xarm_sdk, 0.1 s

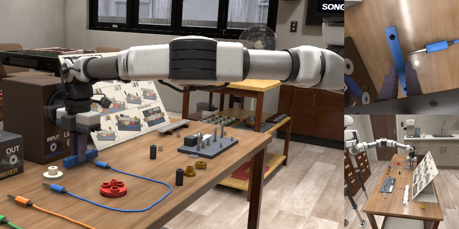R 856 110 25, 0 0 -100, -99 17 0, 13. Base. Camera 275 961 373, 35 -91 -22, -93 -37 5
arm.set_servo_cartesian([856.2, 109.8, 24.7, 179.8, 0.0, -99.7])
arm.set_gripper_position(100)
base.move(0.0, 0.0, 0.0)

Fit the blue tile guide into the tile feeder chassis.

arm.set_servo_cartesian([841.7, 99.6, 64.7, 179.8, 0.0, -99.7])
arm.set_gripper_position(0)
